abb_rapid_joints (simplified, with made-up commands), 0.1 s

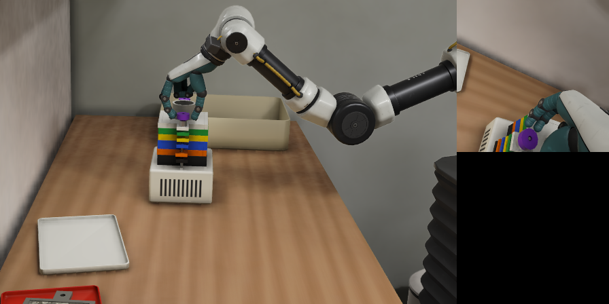R joints 63 4 71 -13 -96 20, 666 -313 205, -1 0 -100, 88 -47 -1, 34, tips 15 23 124, 24 70 125, 6 73 126, -9 40 66, -21 39 59. Torso joints 297. Base. Camera 948 1263 623, -23 -93 -30, -97 22 5
MoveAbsJ [62.8,4.2,71.1,-12.9,-95.8,20.0], v10, fine, tool0;
g_MoveTo 34.0;
Set_thumb [14.9,22.9,123.9];
Set_index [24.2,70.5,124.9];
Set_middle [6.4,73.3,125.6];
Set_ring [-9.5,40.3,66.1];
Set_little [-21.0,39.4,59.1];
Set_torso [297.2];
Set_base [0.0,0.0,0.0];

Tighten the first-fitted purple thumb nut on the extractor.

MoveAbsJ [62.6,11.4,74.3,12.1,-96.0,-4.7], v1000, fine, tool0;
g_MoveTo 33.2;
Set_thumb [14.8,22.3,123.9];
Set_index [24.3,71.2,124.9];
Set_middle [6.4,71.4,125.1];
Set_ring [-9.5,39.9,65.8];
Set_little [-20.8,39.4,59.2];
Set_base [-0.2,0.1,0.0];
